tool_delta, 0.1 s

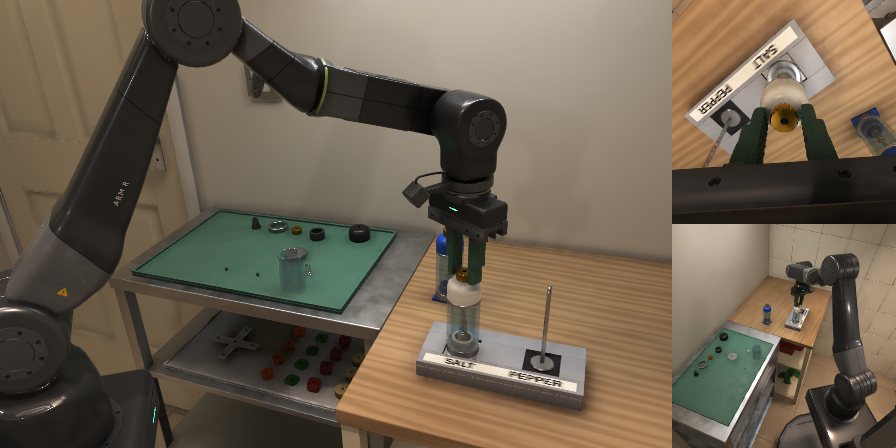R 160 434 730, 0 100 0, -54 0 84, 30. Base. Camera 603, -3 43 90, 100 7 0

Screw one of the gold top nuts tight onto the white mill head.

R500500503500500500504 B500500500
